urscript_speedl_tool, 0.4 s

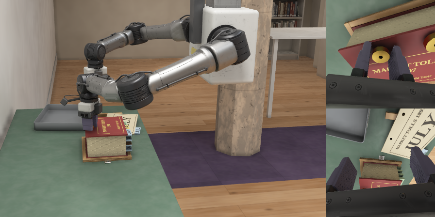R -294 536 1985, 0 100 0, 88 0 47, 94. L -275 601 1676, 0 100 0, 28 0 96, 33. Base. Camera 1519, 1 30 95, 100 -2 0

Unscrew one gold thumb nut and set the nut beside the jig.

speedl(in_tool([0.000, 0.000, 0.000, 0.00, 0.00, 0.00]), a=5) # right
rq_move(0) # right
speedl(in_tool([0.000, -0.001, 0.000, 0.00, 0.00, 2.06]), a=5) # left
rq_move(167) # left
set_base([0.000, 0.000, 0.000])
